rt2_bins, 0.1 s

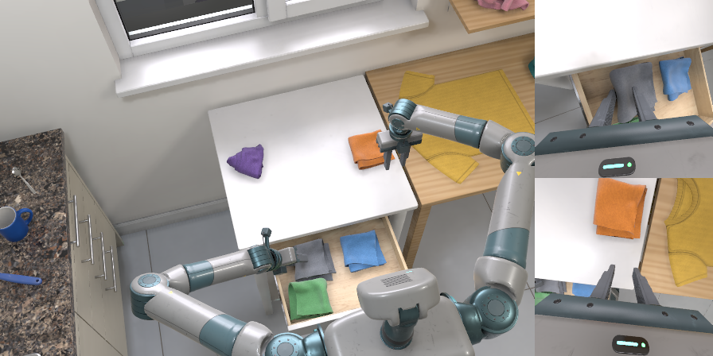R 677 -249 892, 0 0 -100, 0 -100 0, 42. L 505 124 713, 23 -50 -84, -15 -87 47, 39. Base. Camera -280 254 2536, 52 -5 -85, -22 -97 -8

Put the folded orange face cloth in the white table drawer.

0 128 128 128 128 128 128 172 127 129 130 128 128 128 176 128 128 128
